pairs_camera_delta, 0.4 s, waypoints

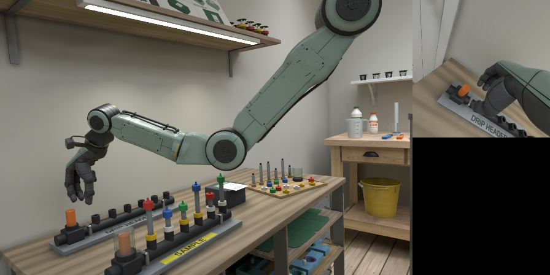R -369 178 889, 6 100 8, -77 -1 64, 44, tips 20 24 148, 31 88 150, 8 87 149, -14 49 74. Base. Camera 378, -6 -99 -10

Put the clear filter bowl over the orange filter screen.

position x=+122 y=-21 z=+80 rotation rx=+0.0 ry=+0.0 rz=-0.3 grip=+14 thumb thumb_x=+0 thumb_y=-6 thumb_z=+0 index index_x=+0 index_y=+6 index_z=+0 middle middle_x=+0 middle_y=+8 middle_z=+0 ring ring_x=+0 ring_y=-1 ring_z=+6 | base forward=+0 left=+0 turn_left=+0.0
